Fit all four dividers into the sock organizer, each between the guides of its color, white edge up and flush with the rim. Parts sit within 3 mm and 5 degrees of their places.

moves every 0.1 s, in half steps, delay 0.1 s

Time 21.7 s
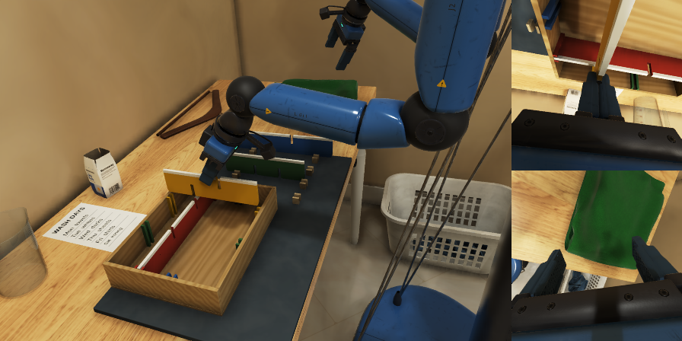C532 R555599566471588538483456588094e618571483 L461620437453586519463501407005e561571391

hold
hold
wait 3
L500500500
L500502500
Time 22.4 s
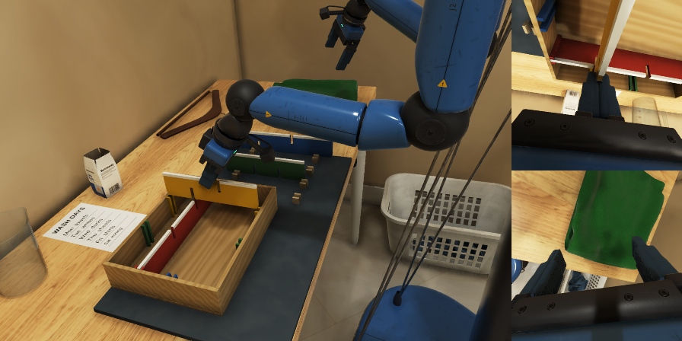C532 R555599566471588538483456588094e618571483 L461621437453586519463500407005e561571391

L500506500
L500508500
L500510500
L500510500
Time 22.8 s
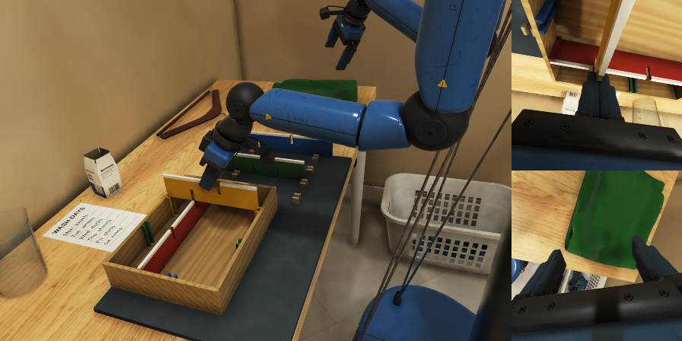C532 R555599566471588538483456588094e618571483 L461623437453586519463500407005e561571391

L500510500
L500510500
L502510501
L502510501
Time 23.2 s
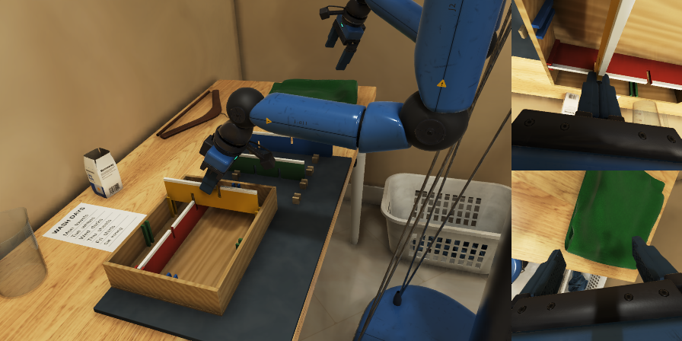C532 R555599566471588538483456588094e618571483 L461625437453586519463500407005e561571392

L501510498
L500510500
L500512500
L500510500
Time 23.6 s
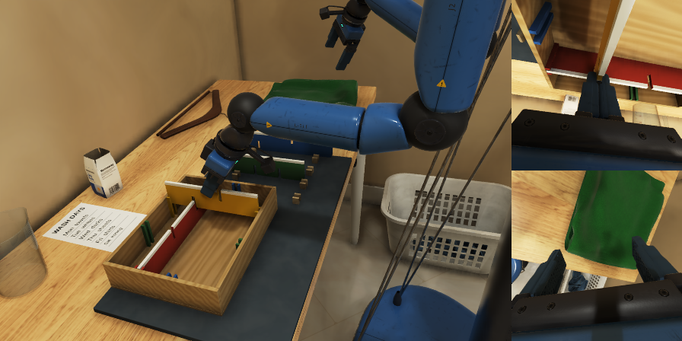C532 R555599566471588538483456588094e618571483 L461628437453586519463500407005e561571392

L501510498
L501510498
L500510500
L500510500
